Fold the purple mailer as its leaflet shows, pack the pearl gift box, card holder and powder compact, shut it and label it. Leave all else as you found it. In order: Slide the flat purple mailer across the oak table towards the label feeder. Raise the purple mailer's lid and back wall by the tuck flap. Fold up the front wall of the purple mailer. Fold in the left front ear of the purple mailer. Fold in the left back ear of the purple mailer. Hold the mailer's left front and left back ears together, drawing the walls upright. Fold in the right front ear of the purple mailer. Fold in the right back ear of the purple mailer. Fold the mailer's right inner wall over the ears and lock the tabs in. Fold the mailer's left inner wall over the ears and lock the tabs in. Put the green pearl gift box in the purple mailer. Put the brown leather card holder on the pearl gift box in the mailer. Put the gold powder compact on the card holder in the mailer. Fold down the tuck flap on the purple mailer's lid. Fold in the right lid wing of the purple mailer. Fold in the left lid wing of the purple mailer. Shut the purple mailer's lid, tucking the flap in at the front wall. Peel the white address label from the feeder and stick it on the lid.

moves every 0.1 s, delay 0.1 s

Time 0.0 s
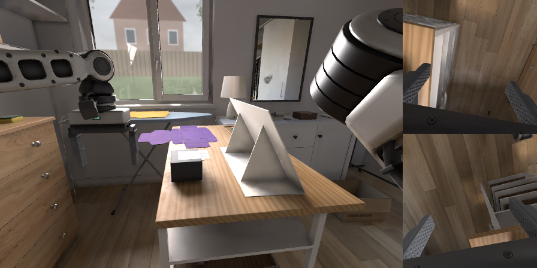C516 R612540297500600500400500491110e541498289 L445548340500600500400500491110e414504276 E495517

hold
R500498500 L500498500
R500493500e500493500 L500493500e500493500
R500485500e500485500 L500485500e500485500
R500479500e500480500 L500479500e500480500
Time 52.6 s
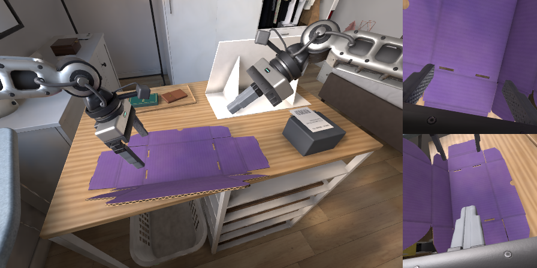C543 R517564335431571489485500599000e609531287 L462586321526596504514501401100e394514273 E492544

R477541536503499464500
R474541533502499465500
R475538528501499469500
R477534523501499472500 L500500500
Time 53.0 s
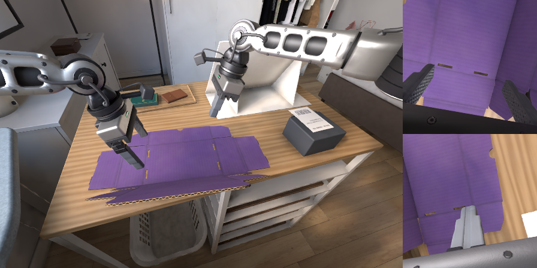C543 R506582351480598492485505599000e571524308 L462585320524597504514500401100e396512273 E492544

R481527517501499477500
R488514508500499488500
hold
R501502499500500500500
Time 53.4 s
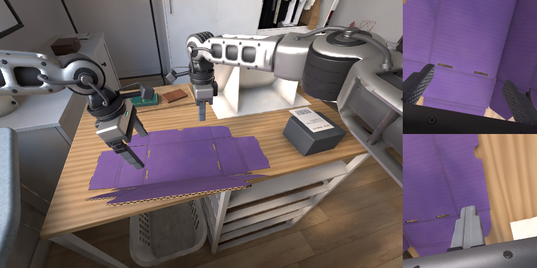C543 R501588356501600492486508599000e552525310 L462585321524597504514500401100e396512274 E492544

hold
hold
hold
R491511501500500500540 L519516497500500500460
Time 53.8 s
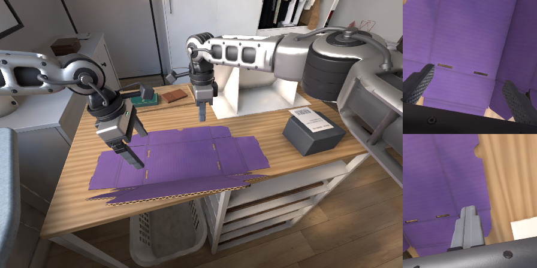C543 R501589356501600492486508599000e552525310 L462585321524597504514500401100e396512273 E492544

R483521503500500500540 L536532494500500500460
R480526504500499500540 L535537494499500501460
R482524503500500500519 L524533496500500500475
R488521501 L513528498
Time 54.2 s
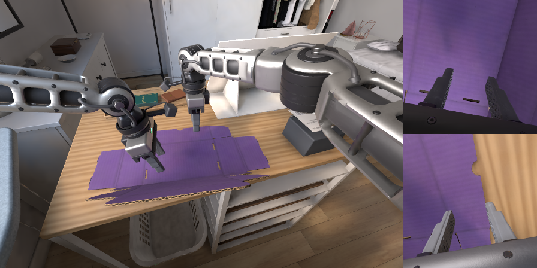C543 R494597357501600492486508599056e544530310 L474598319523597503514499401035e403516281 E492544

R496517499501500500500 L504523499
R501510498 L501514500
R502504497
R501501495
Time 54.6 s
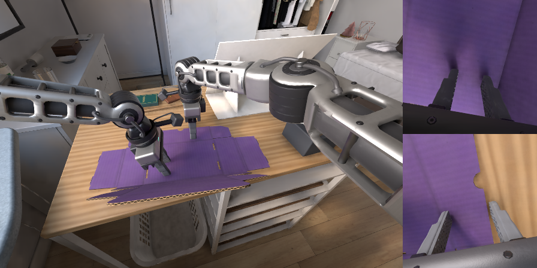C543 R493603357501600493486507599056e541535310 L476603319524597504514500401034e406520284 E492544

R501500492
R501496493
R500492494
R499486493
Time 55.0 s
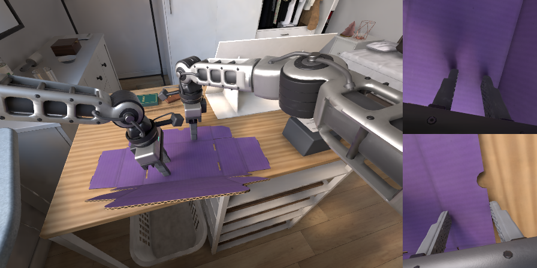C543 R493601355501600495486506599057e545533310 L476603319524597503514500401034e406520284 E492544

R499481490
R500478485
R500481484
R498496498
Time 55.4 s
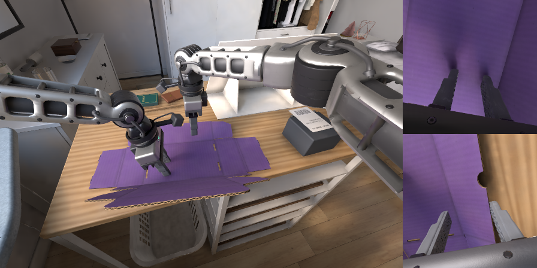C543 R494593351501600494486506599056e549527311 L476603319524597504514500401034e406520284 E492544

R496513519
R496524521
R499526511
R501518499
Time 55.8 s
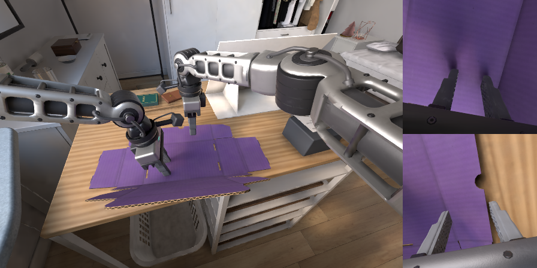C543 R493600357501600492486508599056e541533310 L476603319524597504514500401034e406520284 E492544

R502506491
R502492490500500502500
R502484489498500504500
R502481485497499507500
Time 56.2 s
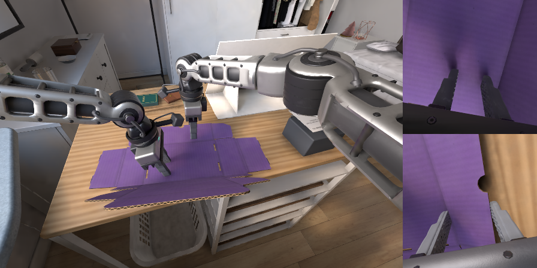C543 R493598353497600494486506599057e548531311 L476603318524597503513500401034e406520284 E492544

R503482480496499510500e535487501 Le502506502
R504485473496500514500
R505489467495500516500
R505494466495499518500
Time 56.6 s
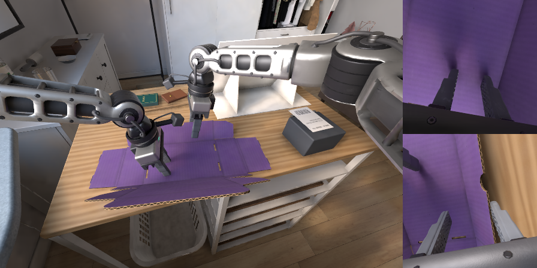C543 R494590343478597491484506599056e567527310 L476602319524597503513500401034e406519284 E492544

R505500468495499519500
R505507472496500518500
R504513476496500515500
R503512485497499508500
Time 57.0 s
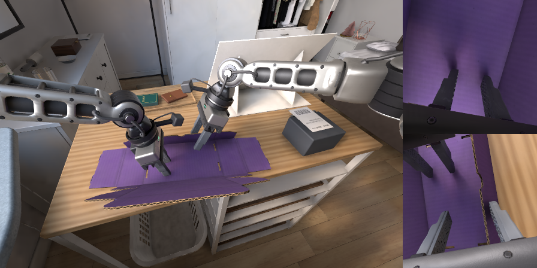C543 R496591333455589488483505598056e581532306 L476602319524597503514500401034e406519284 E492544

R501505497498499501500
R498493512499500494500
R496484524500500489500
R495484535501500487500
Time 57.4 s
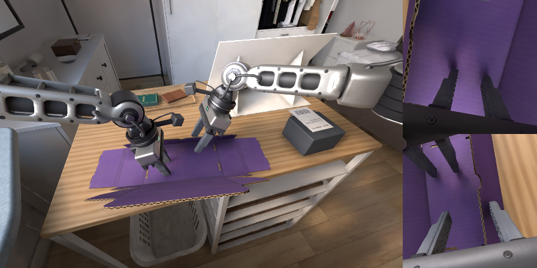C543 R496590334456589487482506598056e583533305 L476602319524597503514500401034e406520284 E492544

R497487543501500488500
R515486547501500489500
R536485546502500490500
R552492540502500492500
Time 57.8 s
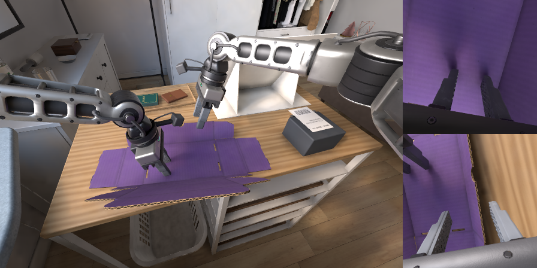C543 R500583351473595488483508598056e569528310 L476602319524597503514500401034e406519284 E492544

R555500532501500493500
R537503519
R513502507
R501502502
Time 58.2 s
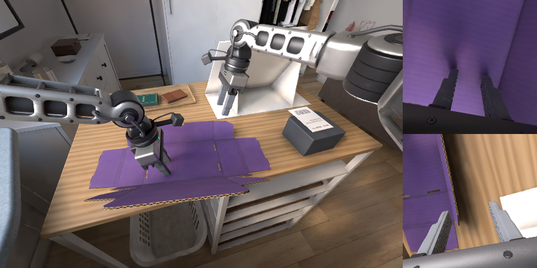C543 R518582362480597489484508598056e570526309 L476602319524597503514500401034e406519284 E492544

hold
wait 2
R499502502
R498503503
R499503503
